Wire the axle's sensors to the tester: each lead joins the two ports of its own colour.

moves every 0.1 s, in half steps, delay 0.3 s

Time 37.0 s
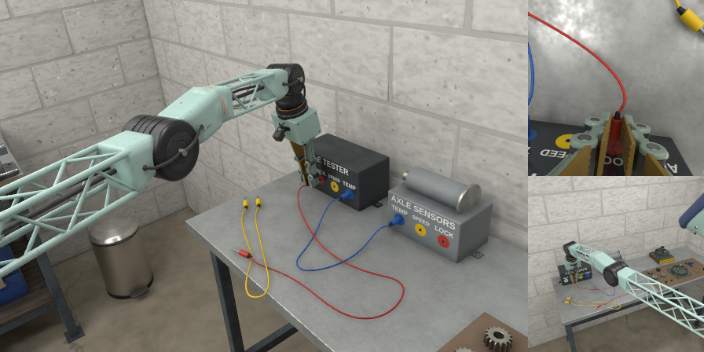C528 R511681575515598512443499582014e433595467

R498500500
R496500499
R491504495
R484500491500500498500
R479500485
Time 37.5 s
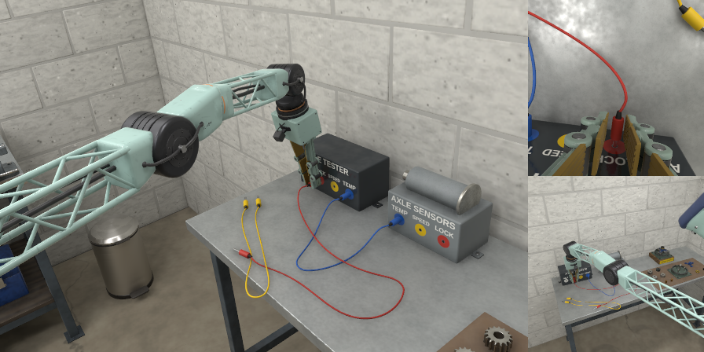C528 R512681575516598511443500582024e433593467

R477500484502500498500
R479500485
R486500490
R495500497498500500500
R500500498
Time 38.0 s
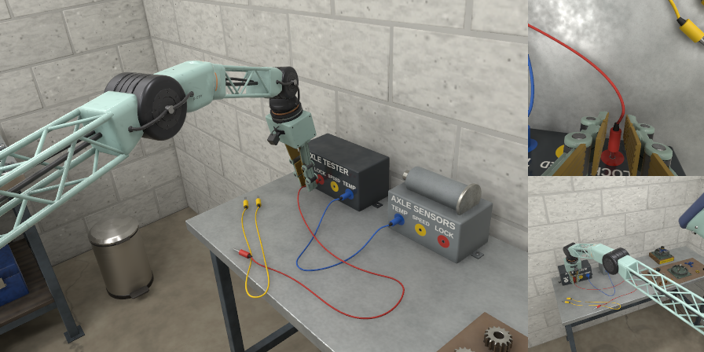C528 R508682572517598512443500582024e431570467

R500500500500500500486
R500500500500500500500
hold
hold
hold
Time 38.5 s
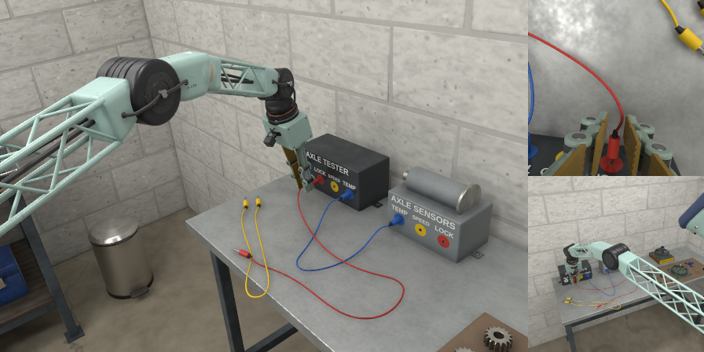C528 R506682571518598512443501582024e430565466

hold
hold
R505502503
R511502506
R514502508
R516500509
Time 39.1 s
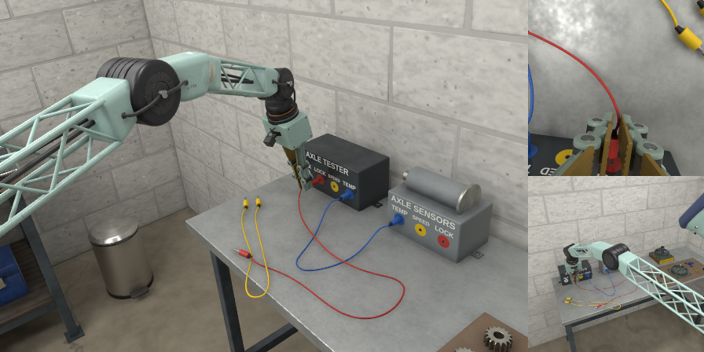C528 R506682571518598512443501582010e430565466

R520500513
R523502514
R523502514
R523502514
R525504516
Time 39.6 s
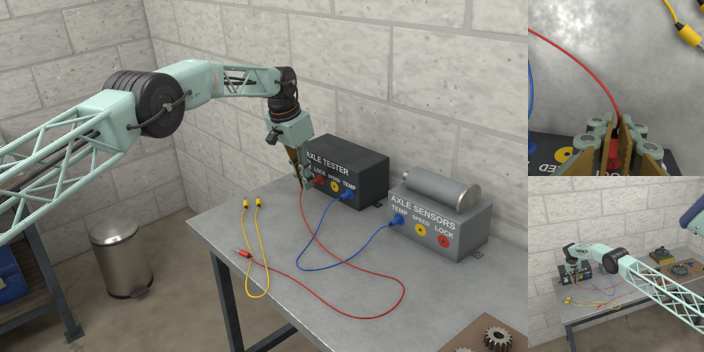C528 R507682572517598511443501582010e431573467

R525502516
hold
hold
R518504511
R509504506
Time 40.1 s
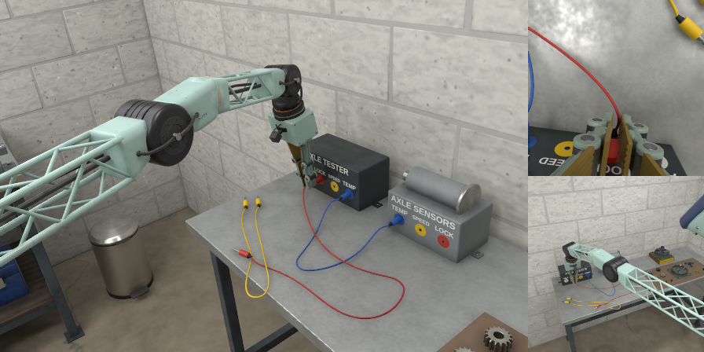C528 R509682574515598509443501582010e432588467

R504502499
R504502499
R504502499
hold
hold
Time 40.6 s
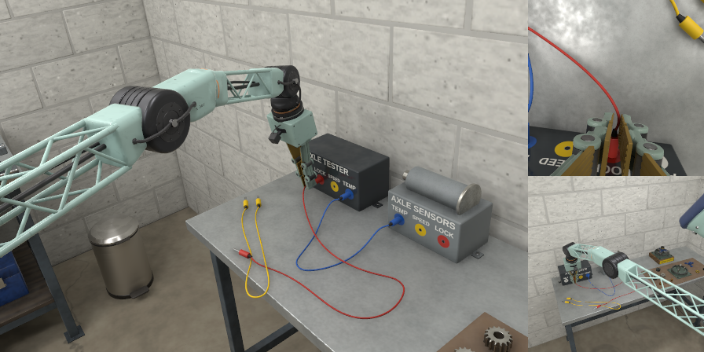C528 R509682574517598511443501582010e431578467

R506502499500500500520
hold
hold
hold
hold
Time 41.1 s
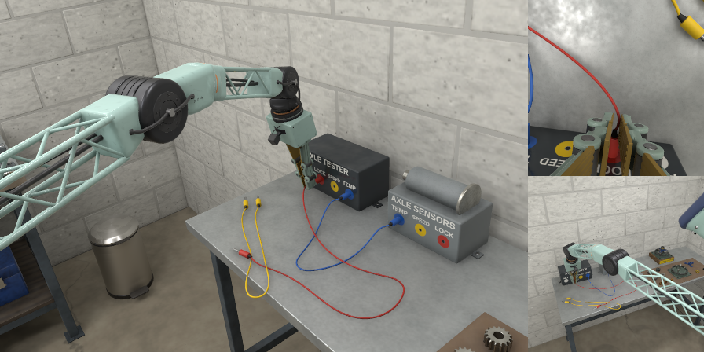C528 R509682573517598512443500582010e431575467

hold
R501498504
R496482503
R491462497
R483446485500490500500
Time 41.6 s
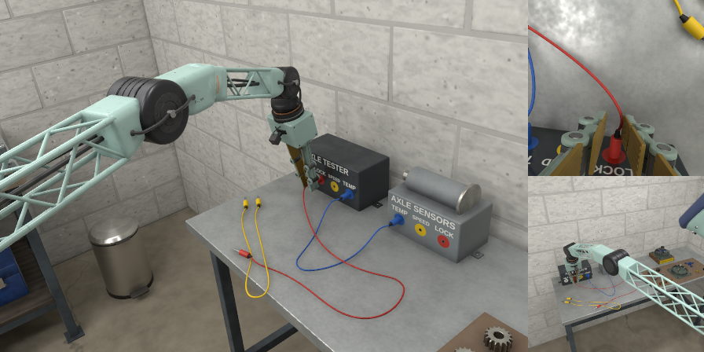C528 R509682573517598511443501582029e431575467

R474448470500480500500
R466466455500468500500
R457484443498456502500
R451500431496446503500
R446504422495440505500
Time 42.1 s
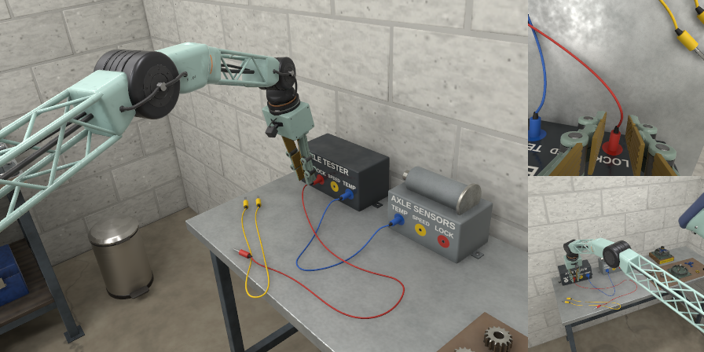C528 R506674570517598513437501578030e430558464

R443502417495436505500
R445504416495434505500
R443506417493434505500
R441506419493434505500
R441506417493434505500
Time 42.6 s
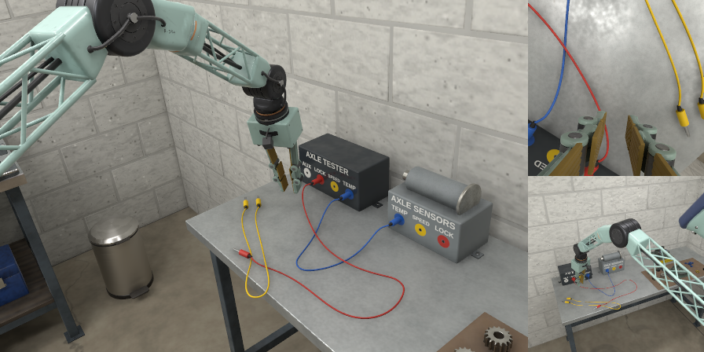C528 R493672552510598519408502539030e427528454

R442506415492432503500
R440506413492430503500
R436506412492426503500
R438506411492428503500
R446504422494438503500
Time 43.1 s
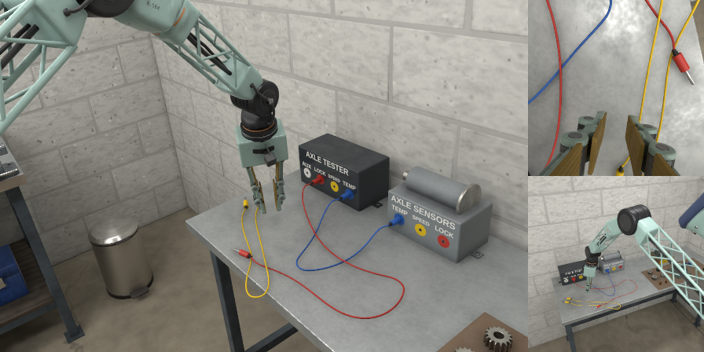C528 R479673530499598518402503481030e427511444

R457506439495450505500
R473506460495466505500
R484504478494480503500
R492502491
hold
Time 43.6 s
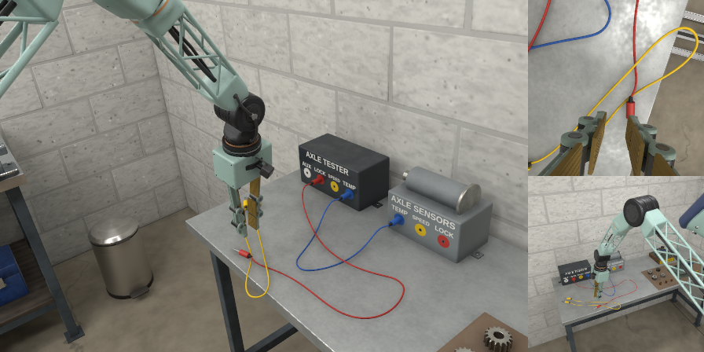C528 R464674509491599513429503430030e425501438

hold
R502522502498500502494
R502544500501500504500
R504562499503500504500
R504562499505500503500
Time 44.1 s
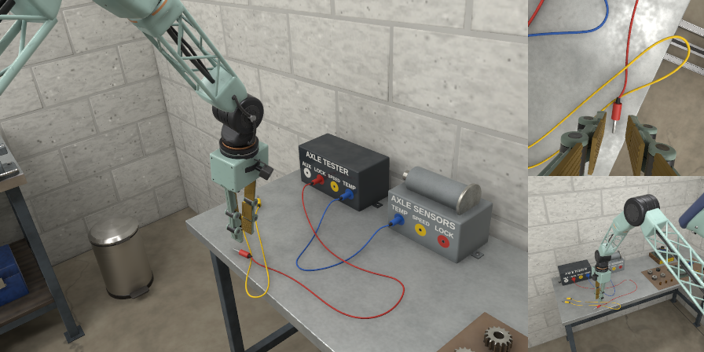C528 R462675506489599510435501424030e424501437

R500550498
R500536500
R500518500
R500508500
R500504500
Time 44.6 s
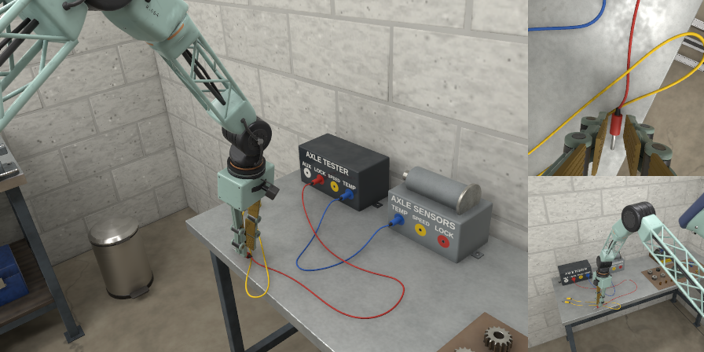C528 R462688506486598511435500424024e430511441

hold
hold
R500500500500500500476
hold
hold
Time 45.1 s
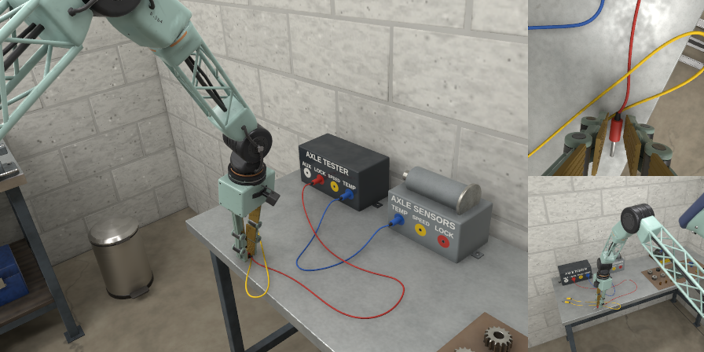C528 R462691506486598512435500424024e431512442

hold
hold
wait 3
R500478500
R504454499500502500500
R519424493500512500500
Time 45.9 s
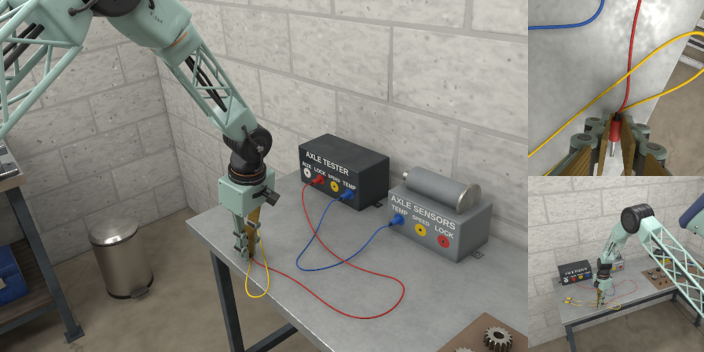C528 R462691506486598512435500424015e431512442

R542416485500522502500
R574434473500538502500
R603468464498550502500
R621496459498558500500
R626502455500562498500
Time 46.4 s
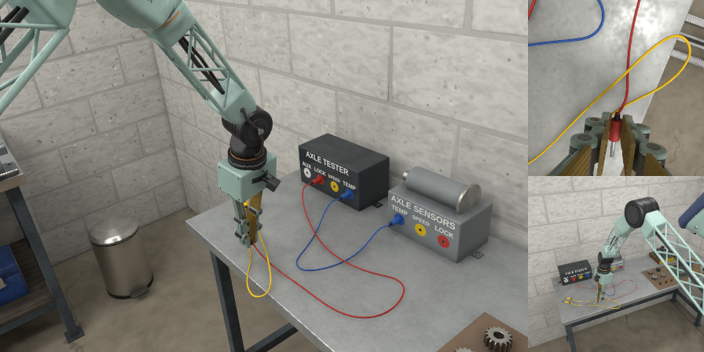C528 R466678505488598514429501430015e429503436

R624502456501562496500
R624502456501562496500
R624506456499562496500
R624506456497562496500
R624504456499562496500
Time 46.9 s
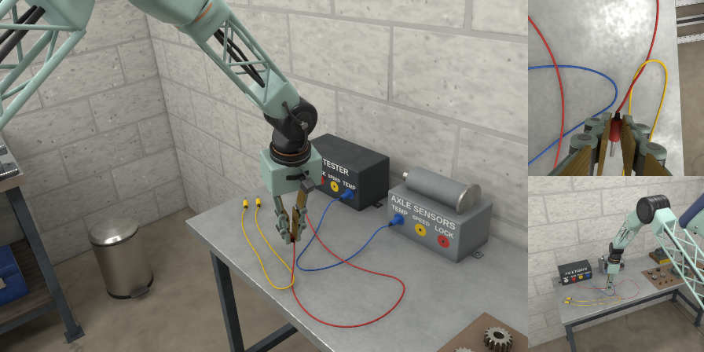C528 R496674495494598518404499473015e442504425

R624502456499564496500
R624504456499564494500
R625504458499562494500
R625506458499562494500
R621508462499560496500
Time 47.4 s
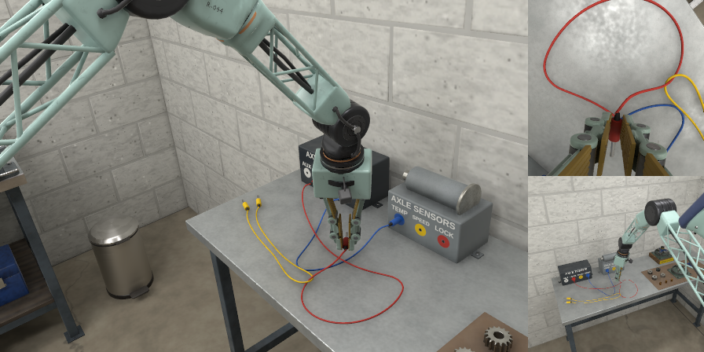C528 R528674483503598517404498528015e455512416

R607520483499552496500
R590528504499542494500
R562530516499530492500
R537522516499518494500
R514512512
